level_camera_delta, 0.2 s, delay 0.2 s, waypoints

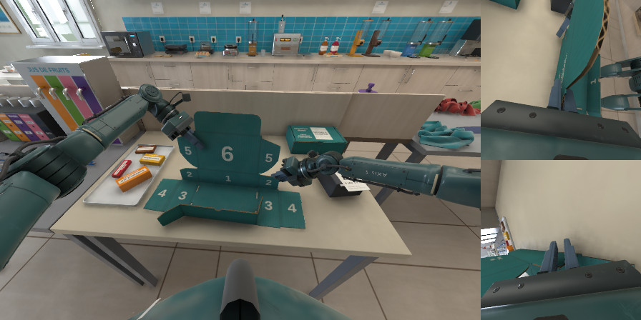R 136 461 441, -59 71 39, 74 67 -10, 14. L -134 325 465, 68 70 -19, -13 -13 -98, 2. Base. Head 0 40. Camera 500, 0 64 77, 100 0 0

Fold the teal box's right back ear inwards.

R480500450499502500500 L501499499500499500498 B500500500 E500501
